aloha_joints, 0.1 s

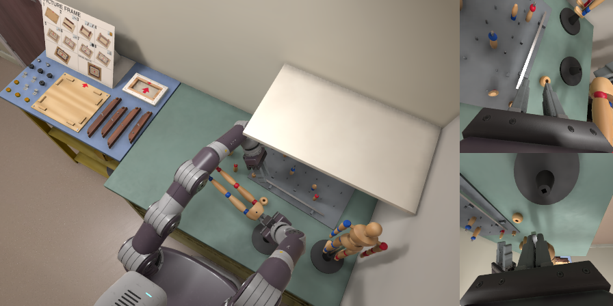R joints 10 -3 11 130 -122 -43 46, 383 -118 123, 31 53 -79, -95 25 -21, 7. L joints -11 58 -7 58 -143 -83 -77, 544 -42 97, -25 -56 -79, -94 -8 35, 29. Torso joints 567. Base. Camera 57 -154 1284, 39 21 -90, 49 -87 0
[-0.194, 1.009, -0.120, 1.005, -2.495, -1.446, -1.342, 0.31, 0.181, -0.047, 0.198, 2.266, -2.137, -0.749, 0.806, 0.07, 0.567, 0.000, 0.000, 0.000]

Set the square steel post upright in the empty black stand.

[-0.300, 1.059, -0.120, 0.936, -2.496, -1.323, -1.407, 0.27, 0.186, -0.052, 0.202, 2.269, -2.120, -0.754, 0.786, 0.00, 0.567, 0.000, 0.000, 0.000]
